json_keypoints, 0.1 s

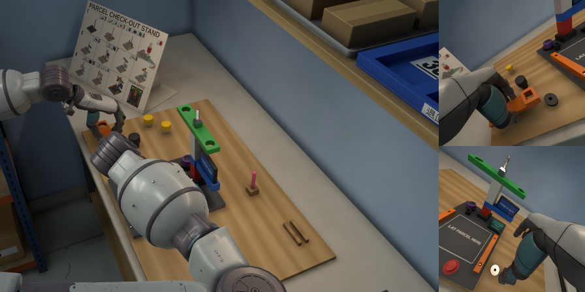R 543 97 147, 0 0 -100, 100 1 0, 69, tips 22 -1 153, 22 121 154, 9 54 93. L 509 539 62, 4 0 -100, -100 -7 -4, 32, tips 21 -29 153, 31 -81 155, 7 -82 154. Base. Camera 268 -699 1057, 35 67 -65, 90 -44 3
{"right": {"points": [542.2, 97.3, 266.8, 498.2, 97.0, 146.7, 586.8, 97.7, 147.0], "thumb": [21.8, -1.4, 153.2], "index": [21.8, 120.7, 154.2], "middle": [8.7, 54.5, 92.7]}, "left": {"points": [503.8, 539.1, 181.6, 483.2, 537.4, 60.6, 534.9, 541.2, 62.8], "thumb": [21.5, -29.1, 153.3], "index": [30.8, -80.8, 154.8], "middle": [6.5, -82.0, 154.2]}, "base": [0.0, 0.0, 0.000]}

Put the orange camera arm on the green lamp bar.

{"right": {"points": [542.6, 96.7, 266.1, 505.3, 96.5, 146.0, 580.3, 97.1, 146.2], "thumb": [21.8, 9.6, 153.2], "index": [21.8, 110.7, 154.2], "middle": [8.9, 54.8, 92.5]}, "left": {"points": [521.5, 498.3, 208.6, 507.7, 494.8, 88.1, 543.7, 503.2, 89.3], "thumb": [25.8, -62.1, 143.3], "index": [29.7, -59.1, 147.7], "middle": [6.7, -72.0, 150.4]}, "base": [-0.1, -0.1, 0.000]}
